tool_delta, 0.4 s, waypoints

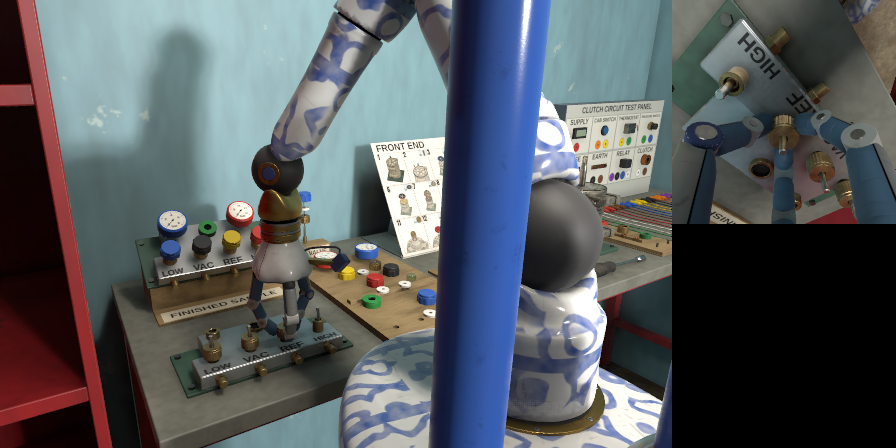R -84 372 680, 0 100 0, -65 0 -76, 20, tips 0 -18 146, 15 9 146, -16 9 146. Base. Camera 407, 0 29 96, 100 1 0

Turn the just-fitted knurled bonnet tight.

R501500500501501610485t500521489i475486483m524486484 B500500500
